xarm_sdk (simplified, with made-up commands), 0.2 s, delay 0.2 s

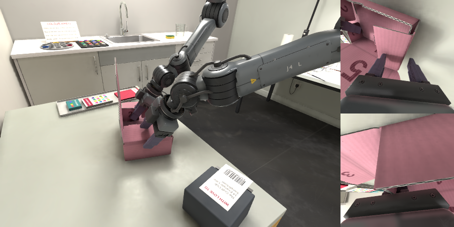R 368 -142 25, 61 3 -79, -4 100 0, 7. L 336 83 91, 44 -33 -83, -4 92 -39, 60. Base. Camera 379 541 441, -21 -83 -51, -98 22 4
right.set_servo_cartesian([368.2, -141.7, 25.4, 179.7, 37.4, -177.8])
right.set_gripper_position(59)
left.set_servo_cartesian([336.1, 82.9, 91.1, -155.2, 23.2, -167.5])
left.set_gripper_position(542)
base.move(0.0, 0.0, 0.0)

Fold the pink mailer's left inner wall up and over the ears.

right.set_servo_cartesian([360.8, -142.9, 15.2, 179.7, 38.5, -177.7])
right.set_gripper_position(0)
left.set_servo_cartesian([334.3, 70.8, 72.2, -163.3, 24.1, -170.9])
left.set_gripper_position(490)
base.move(-0.2, 0.2, 0.0)
